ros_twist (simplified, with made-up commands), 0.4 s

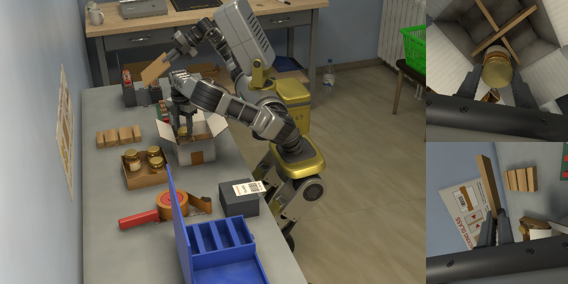R 350 -304 309, 82 1 -58, -58 0 -82, 5. L 339 -25 143, 0 0 -100, -66 75 0, 47. Base. Camera 529 1639 1096, -15 -84 -52, -98 21 -6

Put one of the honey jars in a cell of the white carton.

right_twist: {linear: {x: 0.000, y: 0.000, z: 0.000}, angular: {x: 0.00, y: 0.00, z: 0.00}}
right_gripper: {position: 0.000}
left_twist: {linear: {x: 0.001, y: 0.000, z: -0.100}, angular: {x: 0.00, y: 0.00, z: 0.00}}
left_gripper: {position: 0.039}
cmd_vel: {linear: {x: 0.000, y: 0.000}, angular: {z: 0.000}}
